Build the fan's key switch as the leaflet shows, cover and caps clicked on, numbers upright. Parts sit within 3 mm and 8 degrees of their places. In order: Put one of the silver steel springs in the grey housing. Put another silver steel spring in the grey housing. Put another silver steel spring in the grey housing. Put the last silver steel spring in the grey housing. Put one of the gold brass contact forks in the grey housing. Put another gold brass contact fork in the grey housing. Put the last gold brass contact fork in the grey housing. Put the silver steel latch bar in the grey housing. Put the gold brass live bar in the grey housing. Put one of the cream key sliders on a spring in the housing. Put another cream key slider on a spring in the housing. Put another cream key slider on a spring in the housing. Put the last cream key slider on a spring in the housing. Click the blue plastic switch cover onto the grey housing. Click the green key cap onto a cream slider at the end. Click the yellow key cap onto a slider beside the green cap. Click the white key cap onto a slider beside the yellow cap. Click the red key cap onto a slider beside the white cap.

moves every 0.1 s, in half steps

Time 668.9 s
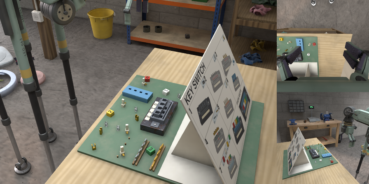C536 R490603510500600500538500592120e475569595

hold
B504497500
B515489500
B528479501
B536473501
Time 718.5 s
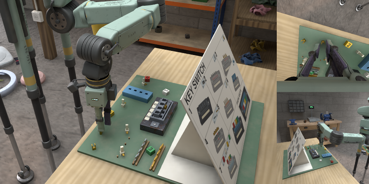C536 R467646415499600500514500599019e505591496

hold
hold
R500508500500498500500
R500514500500494500500
R500516500
R500512500
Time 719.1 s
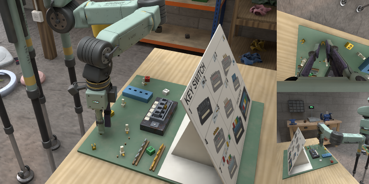C536 R467648415499600500511500599019e505591496

hold
hold
hold
R500500500500500500481
hold
hold
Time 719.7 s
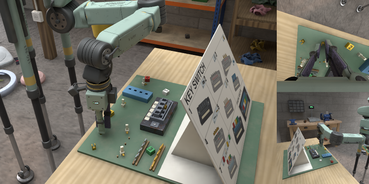C536 R467649415499600500511500599011e505592496

hold
hold
hold
hold
hold
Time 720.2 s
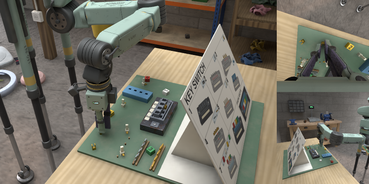C536 R467649415499600500511500599010e505592496

hold
hold
R500492500
R502478501
R511454504500502500500
R527434508500506500500
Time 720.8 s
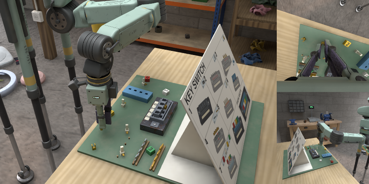C536 R467645415499600500511500599010e505590497

R557432518500510500500
R589446525500514500500
R612472530500518500500
R624488534500520500500
R625500536501522498500
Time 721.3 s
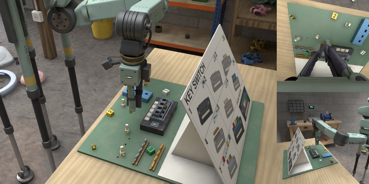C536 R493633422499600500526500596010e508587509

R623502536501522498500
R604502530501518498500
R585502524501514498500
R550506513501508498500
R524510505
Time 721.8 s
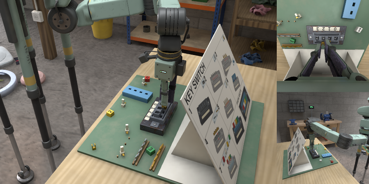C536 R514634428499600500538500593010e509590516

R506508502
R500504500
hold
hold
R500500500
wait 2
R500508500
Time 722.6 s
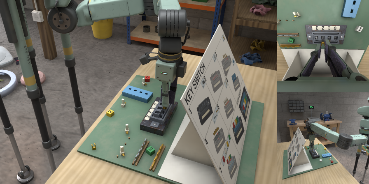C536 R515635428500600500538500592010e509590517

R500518500
R498520501
R497514503
R497512503
R500512500
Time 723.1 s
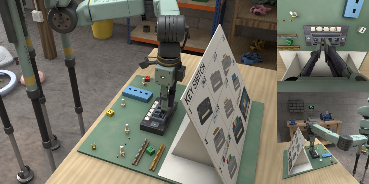C536 R514639429500600500538500593010e510592518

R499510498
hold
R499504498
hold
R500504500
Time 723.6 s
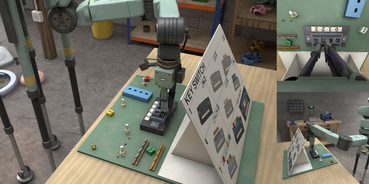C536 R514640428500600501538500592010e510592517

hold
hold
hold
R500500500500502500510
R500500500500502500509
hold
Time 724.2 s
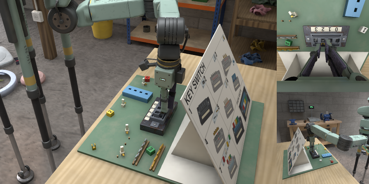C536 R514640428500600500539500592013e510593517

hold
R498500499
R491490495500502500500
R480482490500508500500
R451484475500522500500
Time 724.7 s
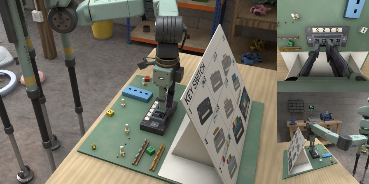C536 R513639428500600500540500592019e510592516

R423492459500534500500
R398496445500544500500
R385498438500548500500
R380500436499552502500
R380502436499552502500
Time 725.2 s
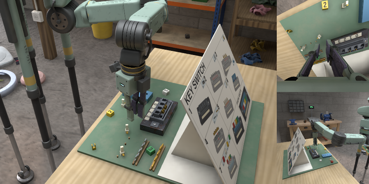C536 R487637414500600500572500570019e506591501

R385504439500550500500
R392508442500546500500
R414526453500538500500
R439542467498526501500
R467542484498514501500
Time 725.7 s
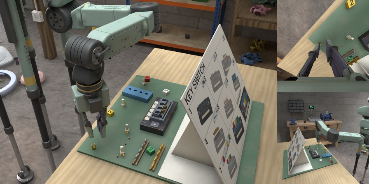C536 R463642401500600501592499539019e499593483

R487528494
R498512499
R500506500
hold
hold
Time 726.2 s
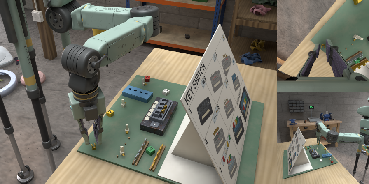C536 R461646400500600500593500537019e499595482

hold
R500506500500504500500
R500514500500506500500
R500516500
R500512500500502500500
hold
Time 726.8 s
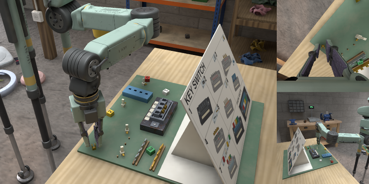C536 R461649400500600500594500534019e499596482

R500502500
R500500500500500500481
hold
hold
hold
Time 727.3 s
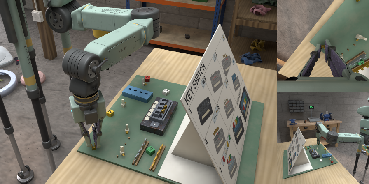C536 R461649400500600500594500534011e499596482

hold
hold
hold
hold
R502490501
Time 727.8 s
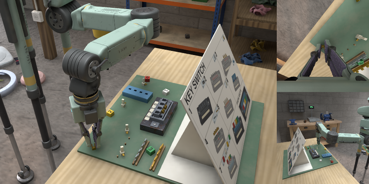C536 R461649400500600500594500534010e499596482

R503476503
R514450509500494500500
R529432515500484500500
R560434529500470500500
R591450545502456501500e525484560
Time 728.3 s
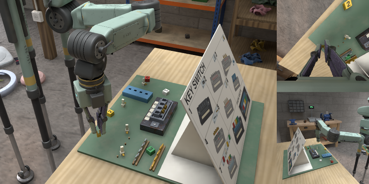C536 R467637403500600500590500544010e500590486

R613476556502446501500
R620494560502442501500
R620500560500442500500
R618500557500442500500
R607500552501448498500
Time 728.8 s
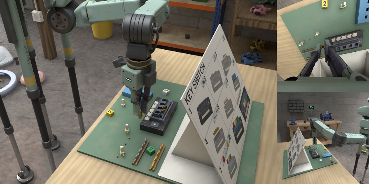C536 R497633418499600500558501582010e508590506

R587500544501458498500
R552506527501474498500
R526510512501488498500
R506510502500496500500
hold
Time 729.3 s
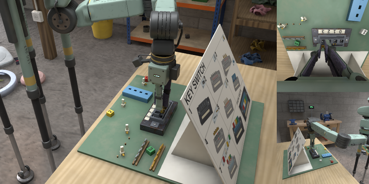C536 R510635424500600500539500592010e509590513

R498500499500500500500
hold
hold
R500500500
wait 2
R500510500
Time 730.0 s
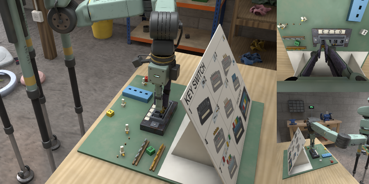C536 R510635424500600500538500592010e509590513

R500518500
R499520502
R497514503
R497512503
R499510502
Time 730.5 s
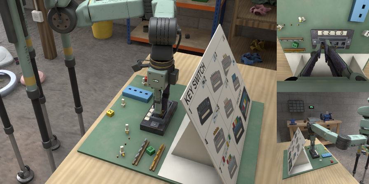C536 R509639425500600500538500592010e509592514

R500508500
R499504498
R499504498
hold
hold
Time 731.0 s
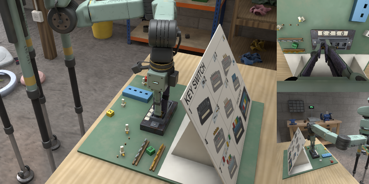C536 R509640424500600500538500592010e510593514

hold
hold
R500500500500500500510
R500500500500500500509
hold
hold
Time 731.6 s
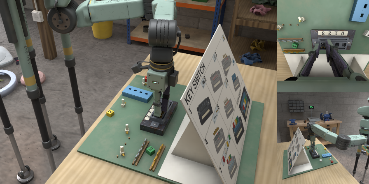C536 R509640424500600500538500592019e510593514

R501496498500496500500
R497486495500490500500
R491482483500472500500
R483486466500448500500
R476494449500424500494
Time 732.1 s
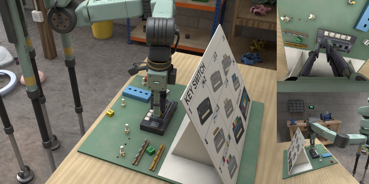C536 R507637420500600500513500599019e509590510

R473498439500410500500
R470500434500400500500
R469500432500398500500
R468502434500398500500
R468504434498400499500
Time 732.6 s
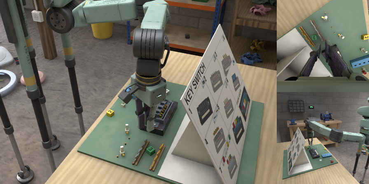C536 R499637403499600501432499573013e503587494

R475516444498412499500
R481534459498434499500
R489542474500458500500
R493536488500480500500
R497520497
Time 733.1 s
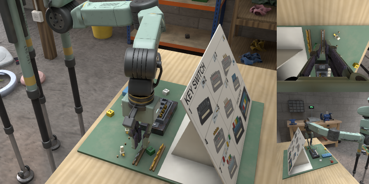C536 R495645395500600500408500539013e499589485

hold
hold
hold
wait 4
R500510500
R500516500
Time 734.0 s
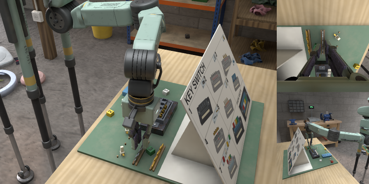C536 R495645395500600500408500539013e500590485

R500518500
R502514501
hold
hold
hold
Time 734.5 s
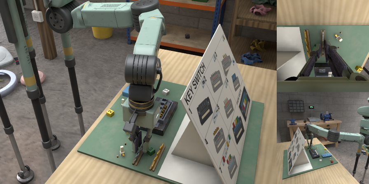C536 R496649395500600500408500539013e500591485

R498500499500500500487
hold
hold
hold
hold
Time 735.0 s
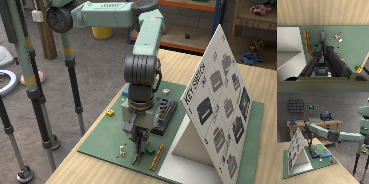C536 R495649395500600500408500539003e500591485

hold
hold
hold
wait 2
R500490500
R501476502
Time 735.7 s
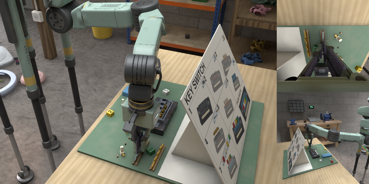C536 R495648395500600500408500539002e500591485

R506450514
R511430533
R522434565
R533450598
R539476619
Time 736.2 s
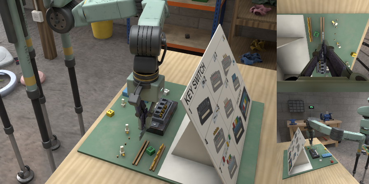C536 R499634407500600499408500539002e503583497

R541490626
R536500614
R529502595
R520508558e508512557
R510512528
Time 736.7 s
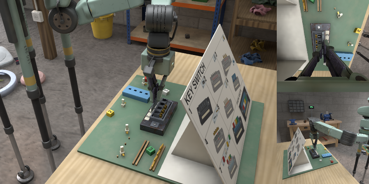C536 R507633432500600499408500539002e508583523

hold
R499504502
hold
hold
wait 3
R500512500
